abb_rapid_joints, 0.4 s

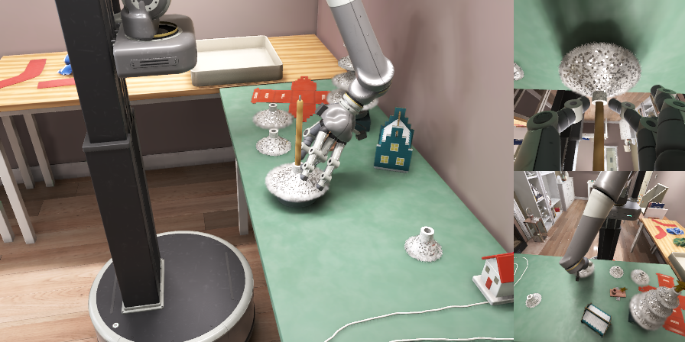R joints 5 65 -22 91 -13 73 43, 424 -213 120, -61 -1 -79, 0 -100 1, 32, tips 0 -29 176, 30 96 176, 0 26 178, -30 106 172. Torso joints 899. Camera 147 -1252 793, 12 83 -55, 99 -15 -2
MoveAbsJ [5.1,64.7,-21.9,91.3,-13.1,73.1,43.2], vmax, fine, tool0;
g_MoveTo 31.5;
Set_thumb [0.0,-28.7,175.7];
Set_index [30.3,96.2,175.9];
Set_middle [0.0,26.1,178.5];
Set_ring [-30.3,105.8,171.8];
Set_torso [898.9];

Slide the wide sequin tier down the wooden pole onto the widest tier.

MoveAbsJ [0.7,60.0,-21.4,93.1,-15.0,74.6,42.4], vmax, fine, tool0;
g_MoveTo 48.6;
Set_thumb [0.0,-37.5,175.7];
Set_index [30.3,122.9,158.9];
Set_middle [0.0,35.2,178.5];
Set_ring [-30.3,120.4,161.1];
